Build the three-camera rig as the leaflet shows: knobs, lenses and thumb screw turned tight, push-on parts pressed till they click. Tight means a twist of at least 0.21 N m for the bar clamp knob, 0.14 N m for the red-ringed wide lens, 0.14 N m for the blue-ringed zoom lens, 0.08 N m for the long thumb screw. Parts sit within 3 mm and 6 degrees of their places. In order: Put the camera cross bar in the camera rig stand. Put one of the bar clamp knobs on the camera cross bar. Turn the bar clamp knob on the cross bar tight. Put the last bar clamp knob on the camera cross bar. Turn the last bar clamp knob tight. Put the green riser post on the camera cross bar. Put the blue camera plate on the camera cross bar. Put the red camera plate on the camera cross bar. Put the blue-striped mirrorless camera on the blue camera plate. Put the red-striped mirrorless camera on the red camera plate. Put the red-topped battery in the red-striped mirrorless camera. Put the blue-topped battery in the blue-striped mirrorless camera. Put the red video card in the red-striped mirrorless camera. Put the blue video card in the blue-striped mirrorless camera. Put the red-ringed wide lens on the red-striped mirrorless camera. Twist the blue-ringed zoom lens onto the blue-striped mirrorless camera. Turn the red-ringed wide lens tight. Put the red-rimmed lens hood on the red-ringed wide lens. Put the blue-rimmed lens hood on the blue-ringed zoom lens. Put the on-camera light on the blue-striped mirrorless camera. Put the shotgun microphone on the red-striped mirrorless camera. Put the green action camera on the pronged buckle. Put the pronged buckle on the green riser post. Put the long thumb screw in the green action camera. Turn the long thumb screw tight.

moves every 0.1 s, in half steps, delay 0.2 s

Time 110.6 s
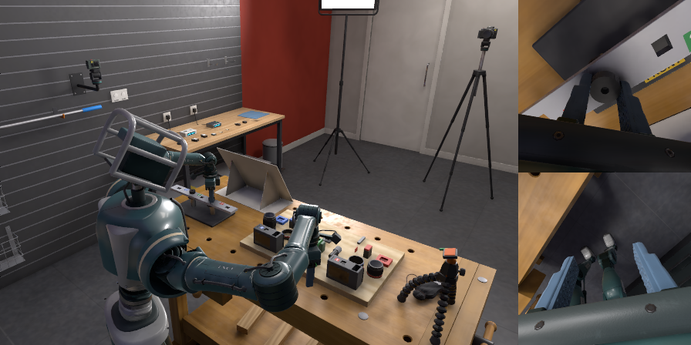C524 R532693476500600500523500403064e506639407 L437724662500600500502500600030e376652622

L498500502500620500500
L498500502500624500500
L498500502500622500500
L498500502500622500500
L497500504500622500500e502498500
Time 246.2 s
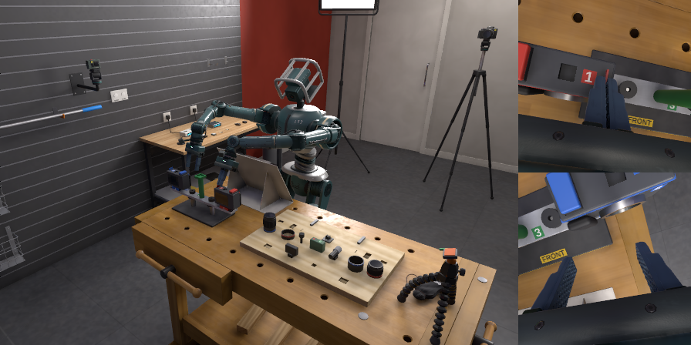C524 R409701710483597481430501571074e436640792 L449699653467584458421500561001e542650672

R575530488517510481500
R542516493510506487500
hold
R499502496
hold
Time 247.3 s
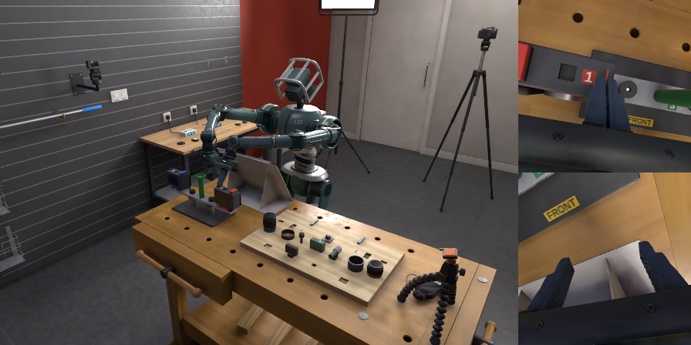C524 R431709707500600500437500578076e439642780 L450699653468585458421500561004e542649672

L499496504
L505486507
L513474510500502502540
L532464501497506506540
L551462486494510509540
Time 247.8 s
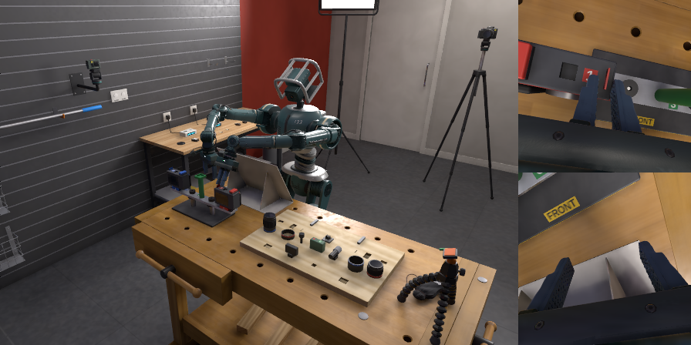C524 R431709707500600500437500578076e439642780 L450698654468585458421501561016e542649671

L568474458492516515540
L577488440491522519540
R500500500 L582496430491524519533
L587498429489524520500e636516451
L584498431489524520500e637518466
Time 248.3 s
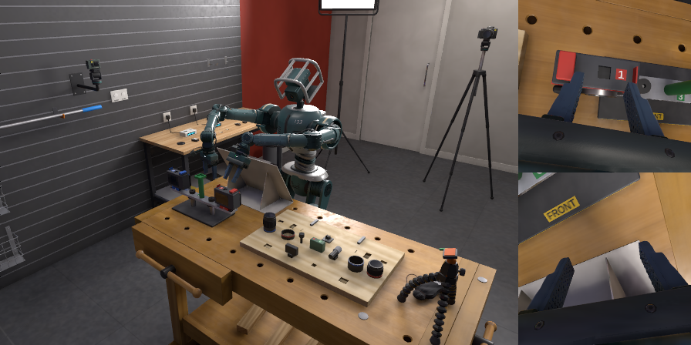C524 R431709707500600500437500578076e439642780 L464691648455578457428497570052e562645659

L584496431489526520500e635520479
L585496429489526520500
L584496431489524520500
L584496433489524520500
L584496433489524520500
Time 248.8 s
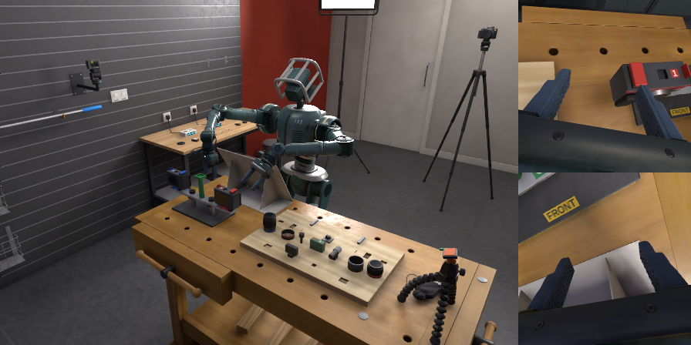C524 R431709707500600500437500578076e439642780 L486690630432564463447494585076e598651651

L575498439489522518500
L563496449491518517500
L558496453492516515500
L558496453492516515500
L560498453490518515500e534542518
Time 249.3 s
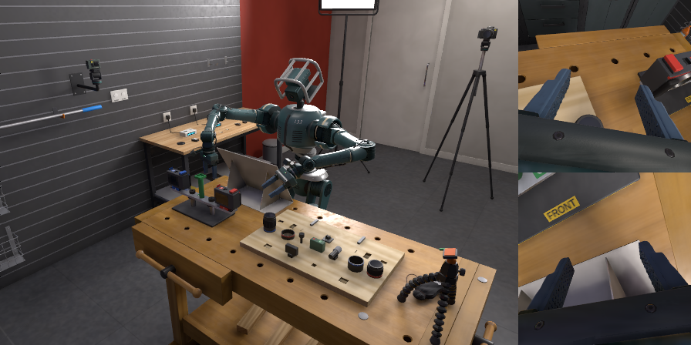C524 R431709707500600500437500578076e439642780 L507689615417548472466495594076e622657656

L560504453490518515500e524546514
L555518458492518515500e516546513
L546540467492514513500e505540507
L525574482495508507500e499538506
L507594493
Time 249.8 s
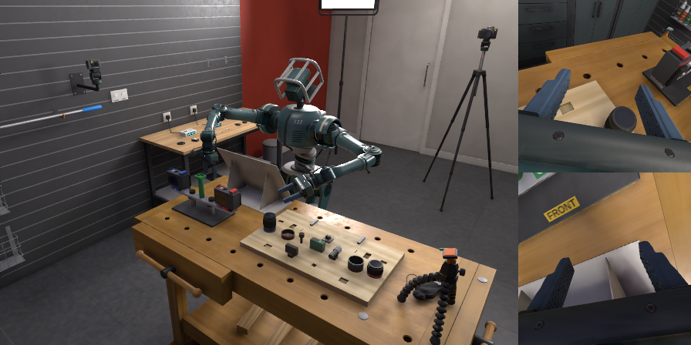C524 R431709707500600500437500578076e439642780 L523690603408535482481499598076e630666660

L498602500
L498590500
L500566500
L502538500
L500516502
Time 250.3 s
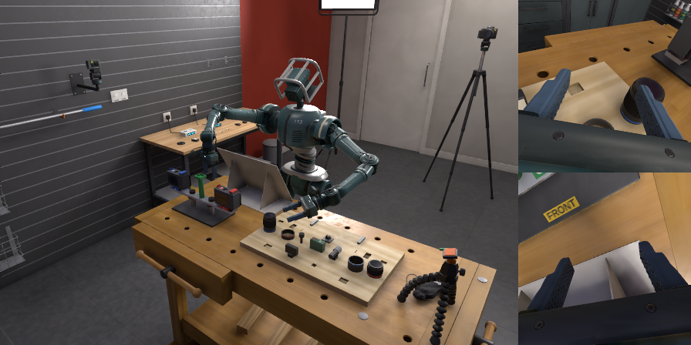C524 R431709707500600500437500578076e439642780 L526712601406532485484501599076e627677661

hold
hold
L500500500
hold
B500503501
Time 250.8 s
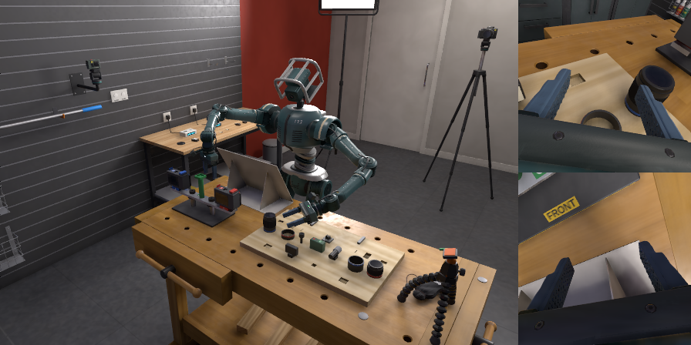C524 R431709707500600500437500578076e439642780 L526717601406532485484501599076e627680661

B500507502
B501511504
B501515505
B501518507
B501521508
B501525509
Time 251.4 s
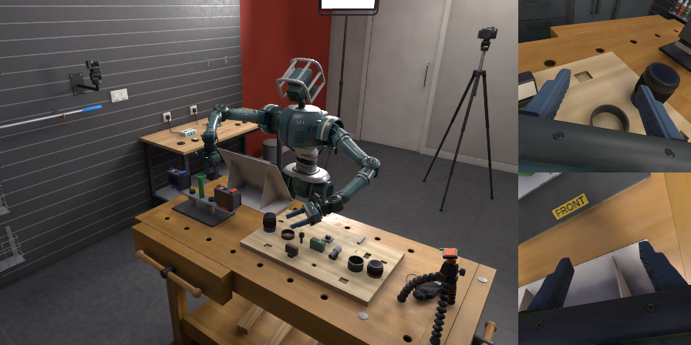C524 R434709703500600500437500577076e442642776 L530717597407532484483501599076e631680659

B502529510
B502531511
B502533512
B501535513
B502536513
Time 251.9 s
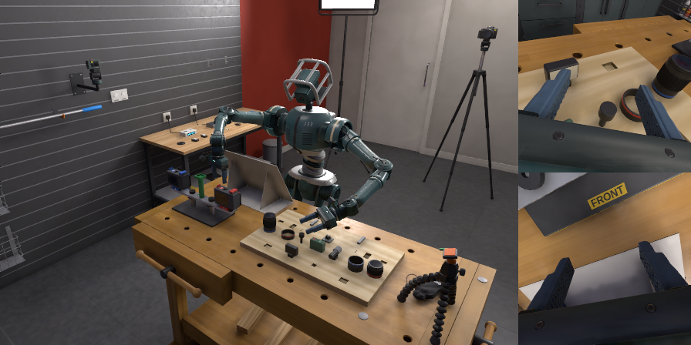C524 R446709689500600500434500575076e451642762 L546717587407532481480501598076e644680652

B502539514
B502540514
B502540514
B502540514
B502540515
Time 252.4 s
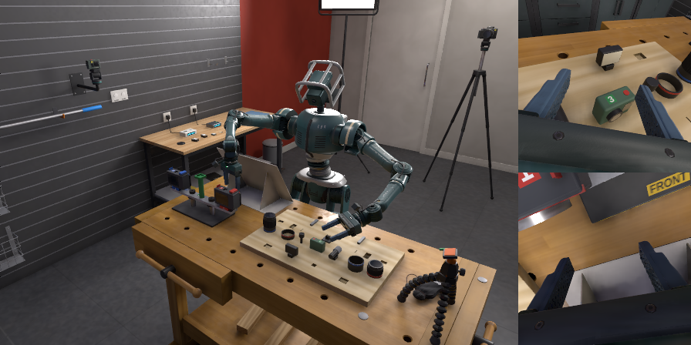C524 R464709670500600500430500572076e466642743 L569717572408532476475501597076e664680642

B502539515
B502539514
B502537513
B501536512
B501533512
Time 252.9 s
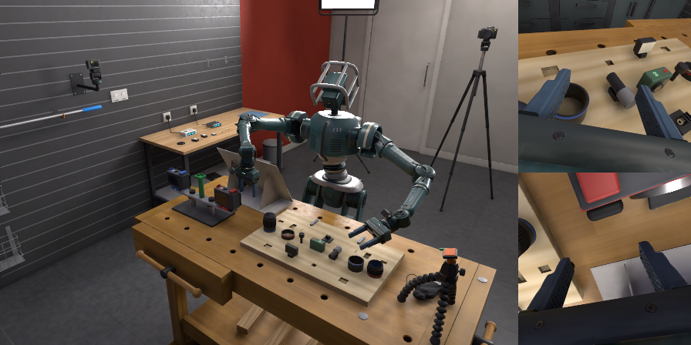C524 R485709650500600500427500568076e482642723 L594717558410532472470501595076e685680633

B502531511
B502528510
B501525509
B501521508
B501518507
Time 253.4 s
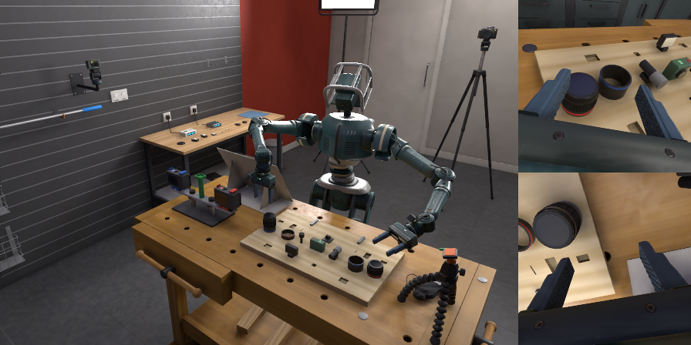C524 R502709635500600500424500565076e497642708 L616717548411532468466501594076e703680626

B501514505
B501511504
B500507502
hold
hold
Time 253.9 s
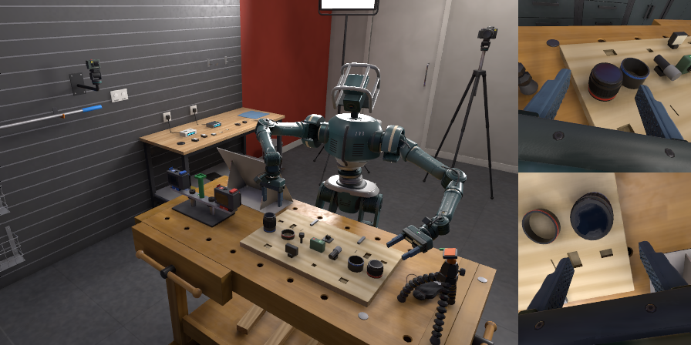C524 R512709627500600500423500563076e504642700 L627717543412532466464501593076e713680623

hold
hold
hold
hold
hold
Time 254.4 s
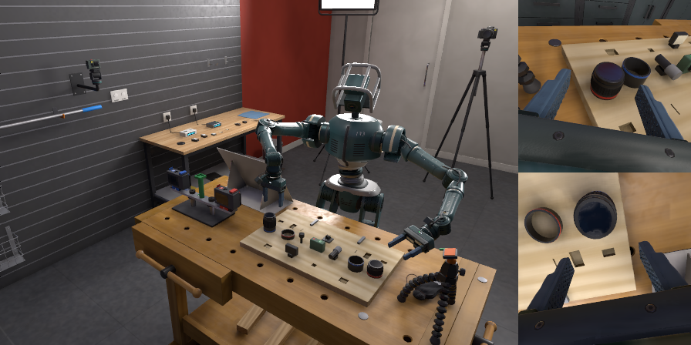C524 R512709627500600500422500563076e505642700 L628717543412532466464501593076e713680623

R493510491 L490514500
R487524480 L478530500
R481544469 L460552499
R479556464 L448564496
R486564475 L439558490
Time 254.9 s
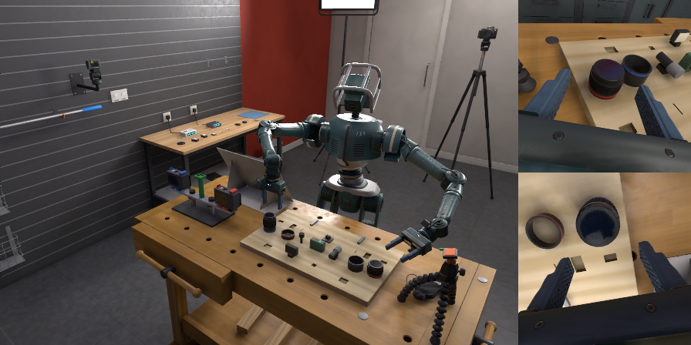C524 R511713624500600500422500563076e506644698 L625721543412532466464501593076e712682623

R492562489 L438540484
R496544497 L442524482
R500524500 L450518484
L467512489
L485506493
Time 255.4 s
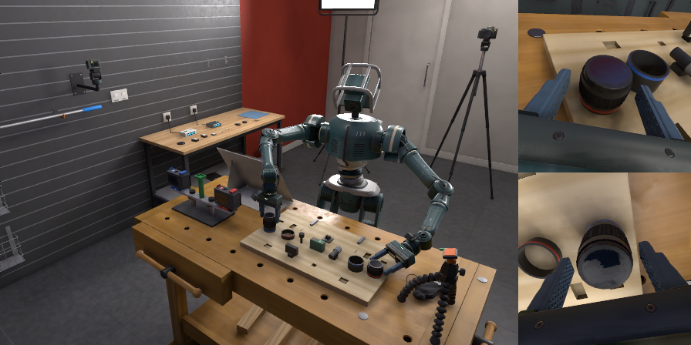C524 R508726620500600501422500563076e509653692 L609732539412532466464501593076e697691618

R500500500 L494502497
hold
hold
R500500500500500500460 L502500500500500500460
R500500500500500500460 L502500500500500500460
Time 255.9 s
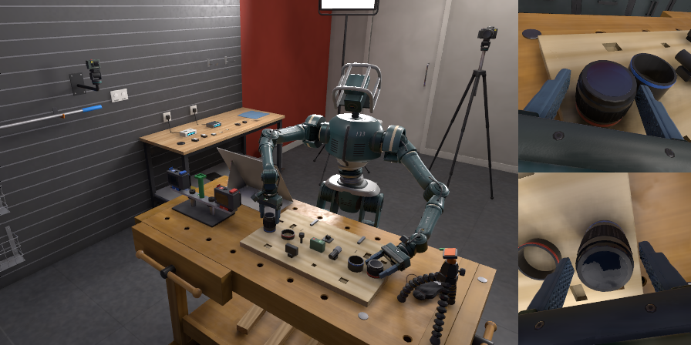C524 R508727620500600500422500563076e509653692 L606734538412532466464501593076e692692617

R500500500500500500460 L500500500500500500460
R500500500500500500460 L500500500500500500460
R500500500500500500460 L500500500500500500460
R500500500500500500490 L500500500500500500490
R500500500500500500490 L500500500500500500490
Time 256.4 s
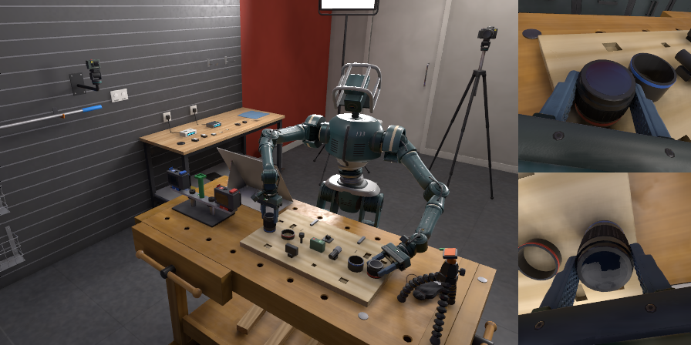C524 R508727620500600500422500563057e509653692 L606734538412532466464501593057e692692617

R500500500500500500490 L500500500500500500490
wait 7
L500500502
hold
hold
hold
R500486500 L500486500
R500472500 L500470500
R503448496496500497500 L498444502494504497500
R505432493491502490500 L496428510485510492500
R511428482476508476500 L491420521462526482500
R515434472462512461500 L486420534440542470500
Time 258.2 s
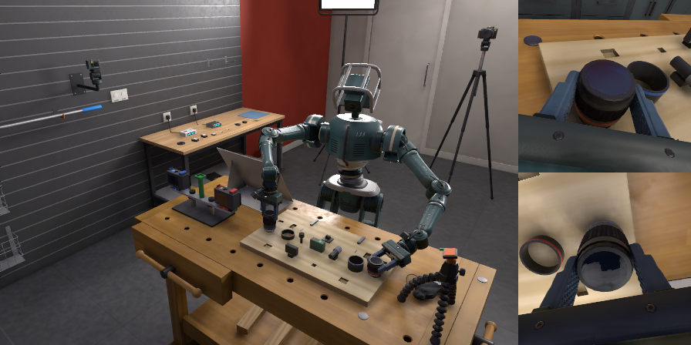C524 R508722620501600500422501563057e508651693 L606728538412533466465502594057e695689616

R520440463451518450500 L483424542427552462500
R521436457448522445500 L483424544422554459500
R522428453445528442500 L483426544420556459500e506442489
R518424450445534442500 L483426542420556459500
R516420450449540443500 L483424542418558458500
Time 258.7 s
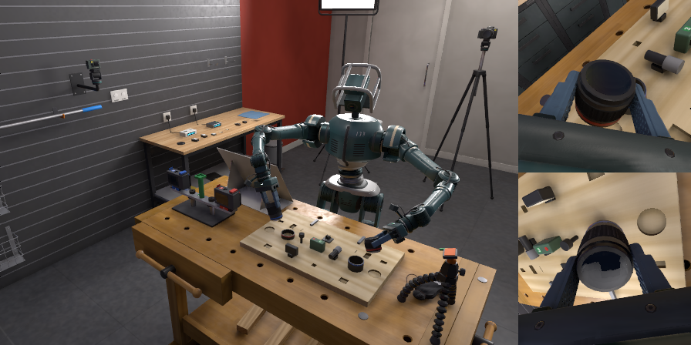C524 R512705612533588466439547564057e500652705 L602708546413544479507554584057e699676614

R513414447451544450500 L485428540420556459500
R512404441450546472500e489500529 L488432537425550461500
R512398439450544494500e496466510 L489440531435544465500
R511418457464530508500e502448500 L493462519461528479500
R508452475478516511500 L497484508485512492500e494490497
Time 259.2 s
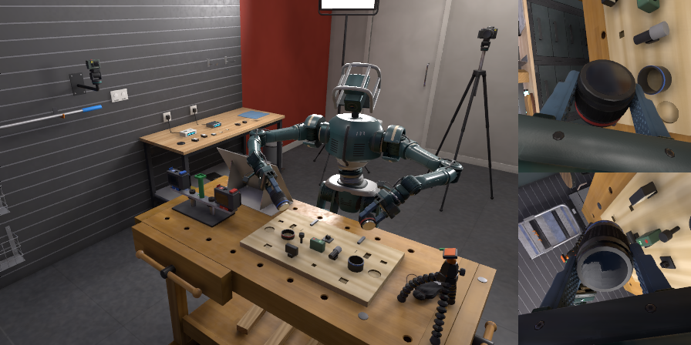C524 R516684598541544420489589543057e495660717 L598690556425563481561578514057e699663611

R503474484488510512500e507456495 L500500502496504497500e500496502
R505474485490510513500e510448487 L498494502
R504476487490510515500e519426485 L500498502498500500500
R515476484490506513500 L502494500498500500500
R506476487490506513500 L502498502498502500500
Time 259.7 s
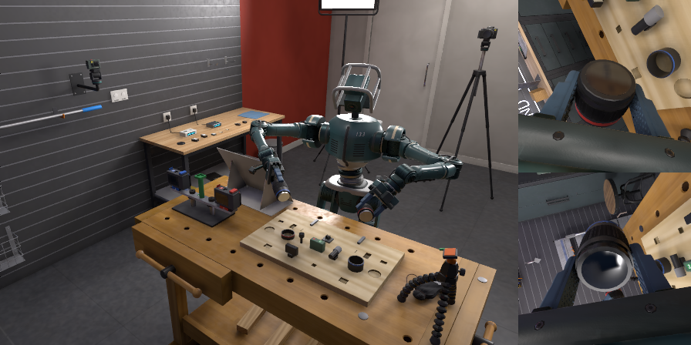C524 R518671590522528407487596526057e497647715 L597685559429567479570571491057e698659611

R500474490490508515500e564386466 L500496502498502500500
R493470491489510516500
R496466485487512530500e562428468 L500496502498500500500
R497462479486512548500e547454471
R501460480485510564500e534472477
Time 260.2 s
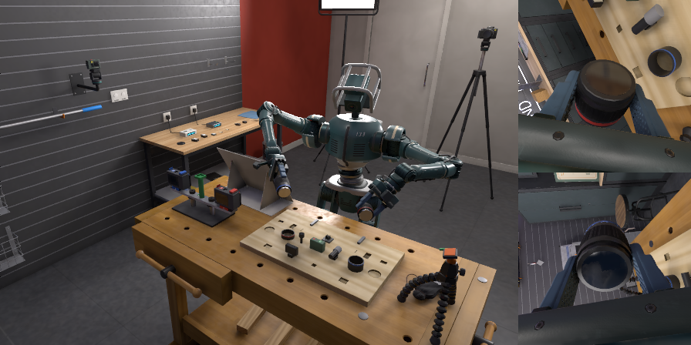C524 R519664587513521403477596518057e509621708 L597684559429568479570570490057e698659611

R501466482486506575500e523486482
R502472486489504581500e521490483
R502474488494504584500e516492486
R504476490498504587500e516492488
R504478490500502585500e514494490
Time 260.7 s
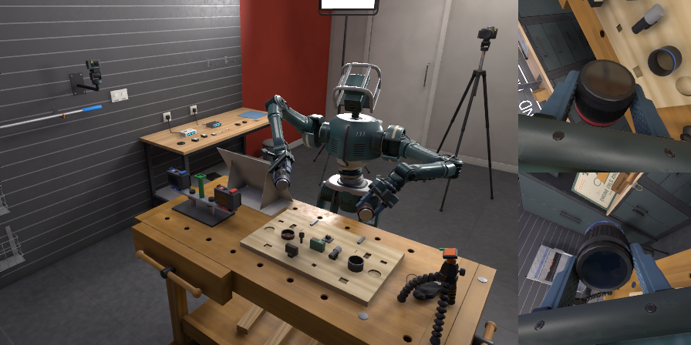C524 R519656582496511401429570510057e518614702 L597684559429568478570570489057e698659611

R501482492502502585500e512496490
R501484494505502584500e510496491
R501484494505504584500e510498491
R501484494505504580500e510498491
R501488494505504568500e507500493
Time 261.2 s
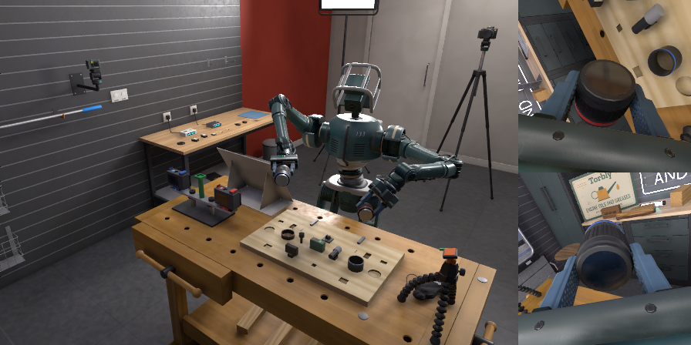C524 R519651580487505401401501513057e522612700 L597684559429568478570570489057e698659611

R500490498504502549500e505500495
R502496500501500529500e502500498
R502496500500500512500
hold
R500498500
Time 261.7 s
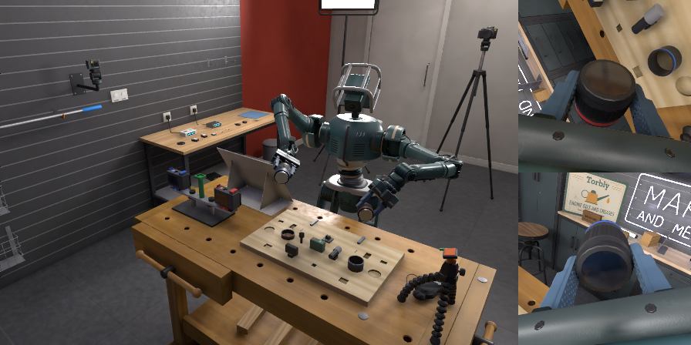C524 R520648579483501401414451514057e524612698 L597684559429568478570570489057e698659611

hold
hold
hold
R500498502
R500496502
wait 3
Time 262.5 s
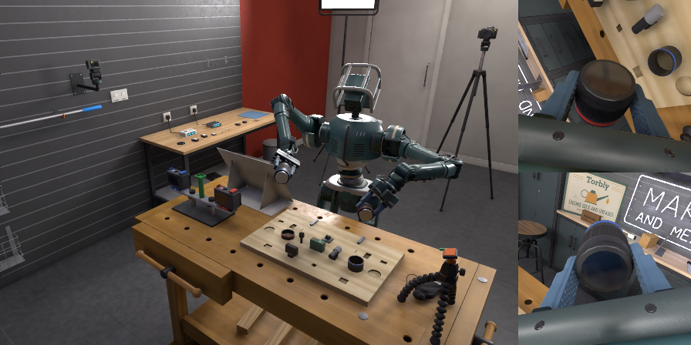C524 R519648579483501401415450514057e524611698 L597684559429568478570570489057e698659611

hold
B500497498
B499493494
B498489491
B498485487
B498482484
B497479482
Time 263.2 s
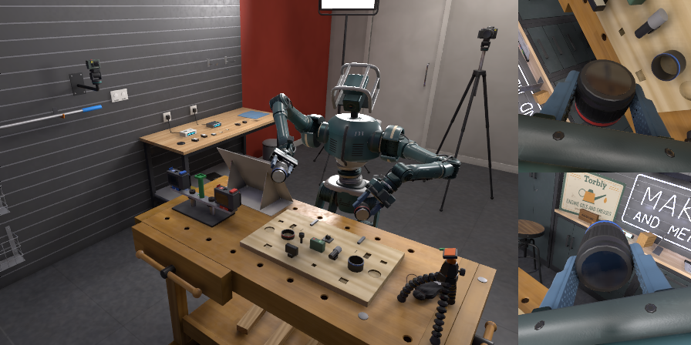C524 R516648582482501402415450515057e522611701 L593684561429567480570570489057e695659611

B496475479
B496472476
B496469473
B495467472
B494464470
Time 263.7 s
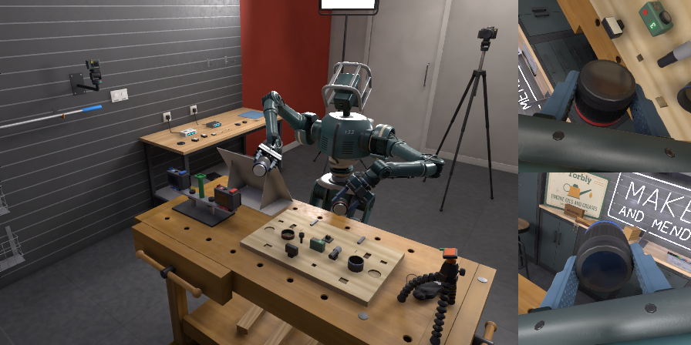C524 R497648597475501403416450521057e512611716 L573684571428567485569570484057e677659614

B494463468
B494461467
B494461466
B494460465
B494460466
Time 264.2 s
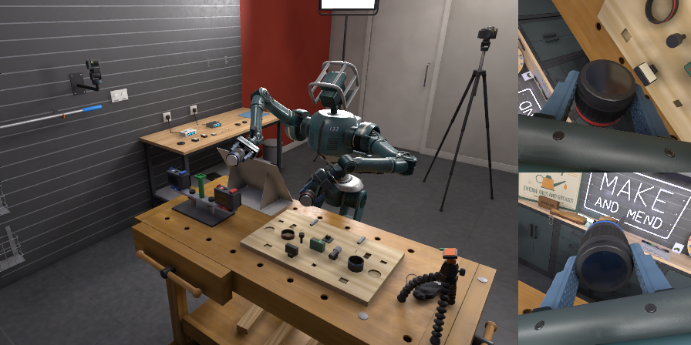C524 R467648628463501407419450531057e495611747 L539684593427568493567570475057e645659623

B494460466
B494461466
B494462467
B494463469
B494464469
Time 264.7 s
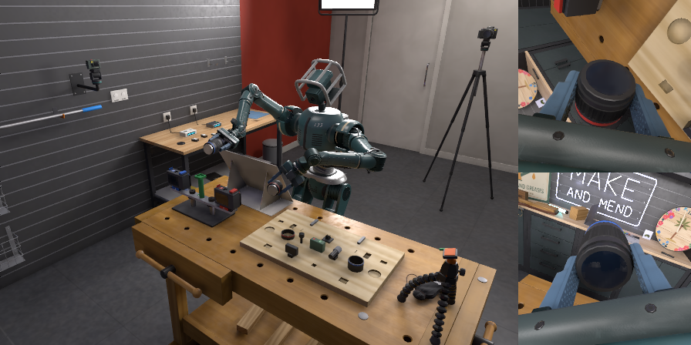C524 R443648659453501412423450540057e485611771 L510684616426568502564570468057e622659633

B495467471
B496469474
B496472477
B496475478
R502498500 B497478480
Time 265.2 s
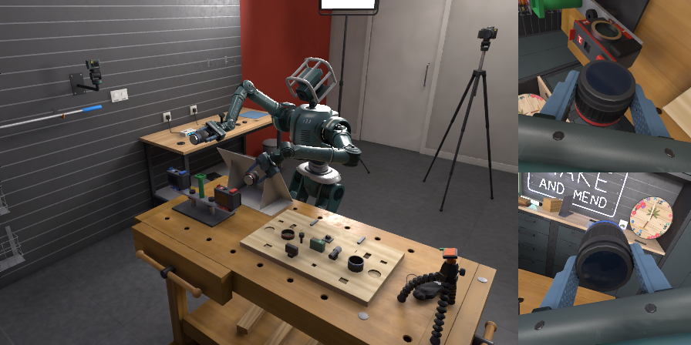C524 R423648691444501417428450548057e477611797 L486684641427568510560570461057e599659645

B498482484
B498485488
B498489491
B499493494
hold
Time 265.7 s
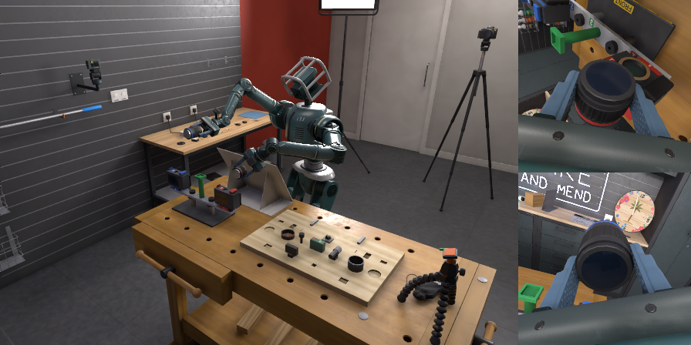C524 R413648711439501421431450553057e474611814 L472684657428568514557570457057e586659654

hold
hold
hold
hold
hold
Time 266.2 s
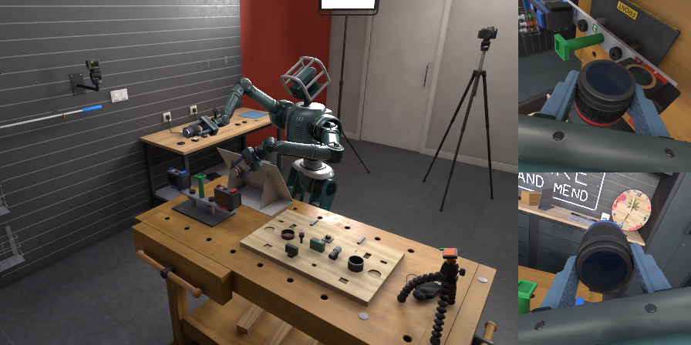C524 R412648714438501422432450553057e474611816 L471684659428568515557570457057e584659656

hold
R505498519 L504516499500502490500
R507500542e488502551 L507538497500502478500
R510500575e479514594 L507570497501504468500
R513502595e474528621 L504590499501504468500
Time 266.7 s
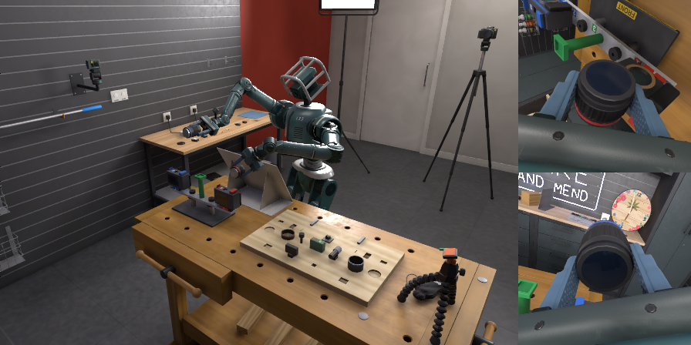C524 R412648715438501422432450553057e474611817 L471685659429569515558569457057e583659656

R514516589e475544617 L491598505499500494500
R513536569e473560593 L476586508498498524500
R510568538e464582559 L477568506498496534500
R504588513e458600532 L479540503499496528500
R500606502e459614516 L486518500499498516500
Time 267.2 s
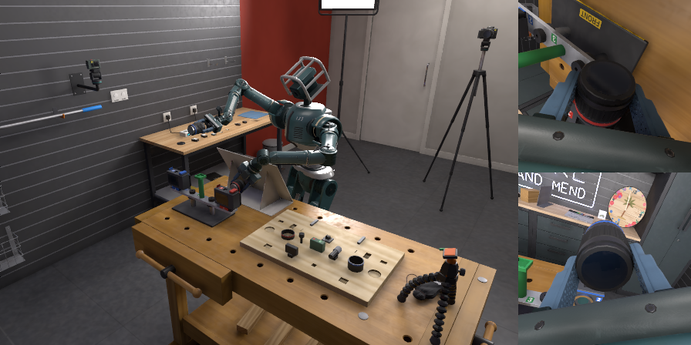C524 R415652735438501422432450554057e467619843 L469707660438576517565562456057e578665657

R498606502e466614507 L494506501
R500604502e477596502
R504602503e485574492
R502606500
R502604498
